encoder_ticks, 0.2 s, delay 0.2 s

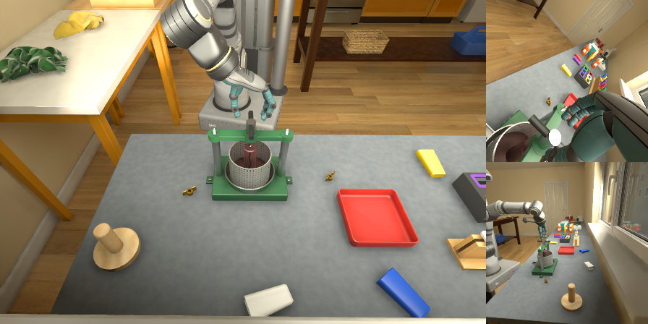R joints -7 15 1 77 37 92 -96, 429 159 236, 0 0 -100, -24 97 0, 44, tips 12 11 105, 18 67 106, 3 68 105. Torso joints 432. Base. Camera 868 257 576, -65 -17 -74, -25 97 0
1968,2216,2063,2920,2466,3098,961,44,12,11,105,18,67,106,3,68,105,432,0,0,2048

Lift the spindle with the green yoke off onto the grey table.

1968,2212,2064,2975,2465,3054,936,32,13,17,105,18,61,106,3,61,105,432,0,0,2048
